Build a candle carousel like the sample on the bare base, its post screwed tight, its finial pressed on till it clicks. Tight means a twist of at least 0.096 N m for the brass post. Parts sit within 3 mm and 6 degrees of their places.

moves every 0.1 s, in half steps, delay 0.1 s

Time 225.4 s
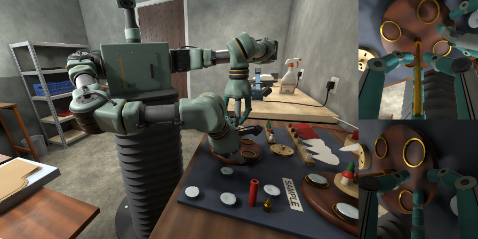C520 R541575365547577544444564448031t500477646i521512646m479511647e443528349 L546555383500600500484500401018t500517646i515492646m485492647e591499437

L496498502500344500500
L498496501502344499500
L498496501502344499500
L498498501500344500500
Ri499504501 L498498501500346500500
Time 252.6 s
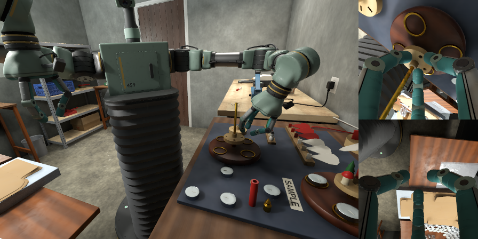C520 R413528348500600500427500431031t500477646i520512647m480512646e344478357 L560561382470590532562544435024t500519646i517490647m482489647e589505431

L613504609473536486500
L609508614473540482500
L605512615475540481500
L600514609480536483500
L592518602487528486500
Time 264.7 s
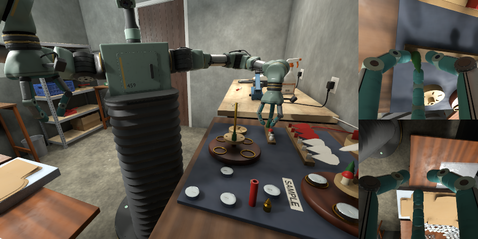C520 R414528348500600500427500431031t500477646i520512647m480512646e344478357 L601577427489599487537492407026t500521646i519489647m482490647e585506501

Lt500496500i496502500m504502500
Lt500495500i495503500m505502500
Lt500495500m505503500
Lt500495500i495503500m505503500
Lt500495500i495503500m505503500
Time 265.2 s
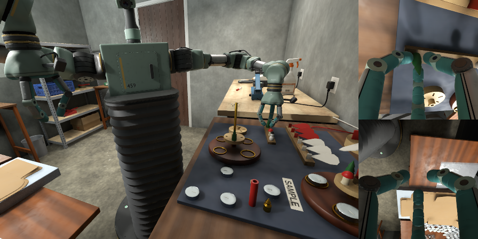C520 R414528348500600500427500431031t500477646i520512647m480512646e344478357 L601577427489599487537491408017t500517647i515492647m486492647e585506501

Lt500495500i497501500m505503500
Lt500499500i498501499m502501499
Lt500497498i493504496m506503496
Lt500496497i492505495m508504495
Lt500496498i493504497m506503497
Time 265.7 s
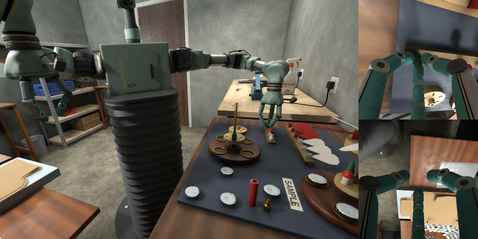C520 R414528348500600500427500431031t500477646i520512647m480512646e344478357 L601577427489599487537491408012t500513647i513493647m488493647e585506501

Li494503497
hold
hold
L498482501
L496464500
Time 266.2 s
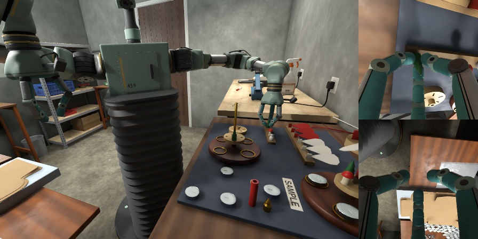C520 R414528348500600500427500431031t500477646i520512647m480512646e344478357 L601577427489599487537491407011t500513647i513493647m488494647e585506501

L481446489500498500500
L462436476498498501500
L427438451498494501500
L397444430496490502500
L371454414495486503500
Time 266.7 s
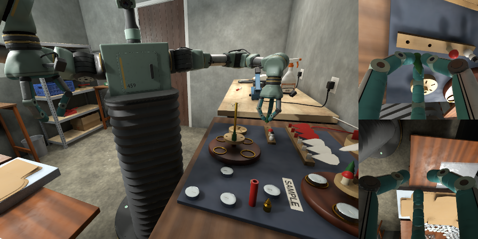C520 R414528348500600500427500431031t500477646i520512647m480512646e344478357 L596568424489598486538491408011t500513647i513493647m488494647e585505500

L361464407494484505500
L358470405494482505500
L358476405494482505500t500496498i493503497m506504497
Re502498499 L362480409494484505500e529470372
L371486414494486505500t500495497i492504496m507504496e522468367
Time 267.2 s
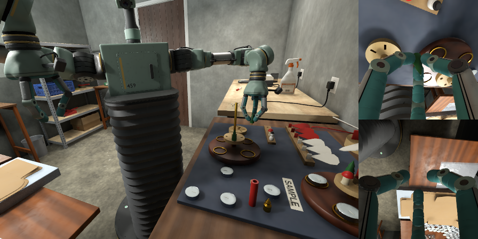C520 R414528348500600500427500431031t500477646i520512647m480512646e344478357 L569561405489598481548489413011t500513647i513493647m488494647e591502484

L395492431m508504496
L423498451
L456502473
L480500490498498501500t500497499i494503498m506502498
hold
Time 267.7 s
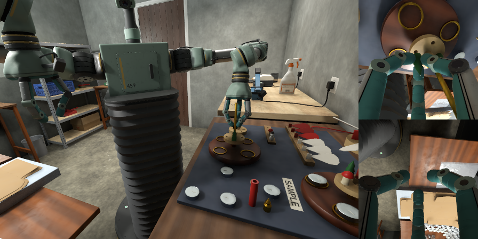C520 R413528348500600500427500431031t500477646i520512647m480512646e344478357 L549560391489597478554488417011t500513646i512493647m488494647e594497462

Li494503497
Lm506503497
hold
hold
hold
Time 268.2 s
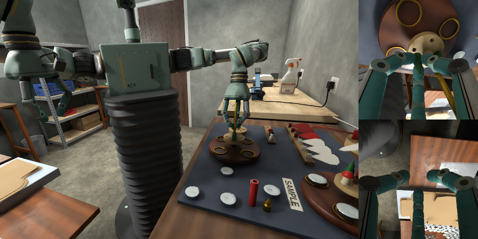C520 R413528348500600500427500431031t500477646i520512647m480512646e344478357 L548560390488597478554487417011t500513646i512493647m488494647e594497462

L501498502
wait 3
L499506503
L500514504
L500518504
L499518503
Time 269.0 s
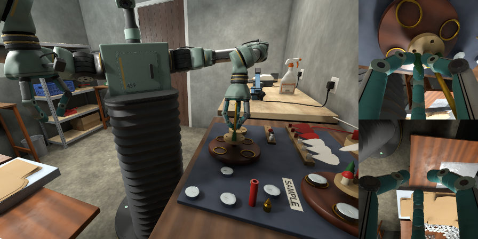C520 R413528348500600500427500431031t500477646i520512647m480512646e344478357 L548561390488597478554487417011t500513646i512493647m489494647e594497462

L498516501
L498514501
hold
hold
hold
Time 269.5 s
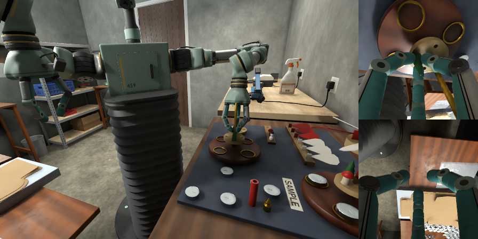C520 R413528348500600500427500431031t500477646i520512647m480512646e344478357 L548565390488597478555487417011t500513646i512493647m489494647e594499462

hold
Lt500498499i497501499m503501499
Lt500499500i499500500m501500500
Lt500502500i501499500m499499500
Lt500503500i503499500m498499500
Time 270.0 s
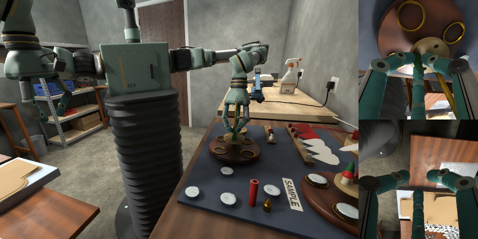C520 R413528348500600500427500431031t500477646i520512647m480512646e344478357 L548565391488597478554487417012t500514647i513493647m488493648e594499462

Lt500504500i504498500m497498500
Lt500506500i506497500m494496500
Li504497499m495497499
hold
hold
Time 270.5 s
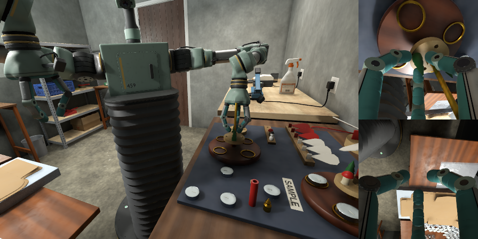C520 R413528348500600500427500431031t500477646i520512647m480512646e344478357 L548565391488597478554487417025t500521647i518490647m482490647e594499462

hold
L499496503
L499494503
L499486503i499500500
L501476506
L507458510
L517438516503498501500
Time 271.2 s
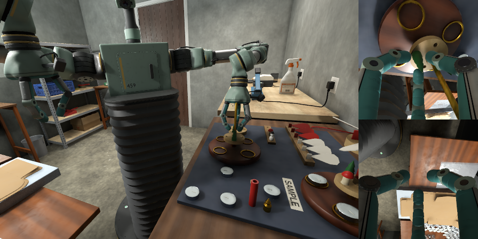C520 R413528348500600500427500431031t500477646i520512647m480512646e344478357 L548563391488597478554487417026t500521647i518489646m482490647e594498462

L547438519509484505500
L587460520519460511500
L623490515529432515500
L641516511538410519500
L645534509544402517500e500498482
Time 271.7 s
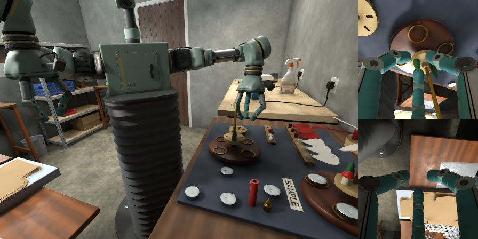C520 R413528348500600500427500431031t500477646i520512647m480512646e344478357 L563555394487598485573500432026t500521647i518489646m481490647e594497469

L638548508542406513500
L613552507535424507500
L577554507523450502500
L543542506
L518526505
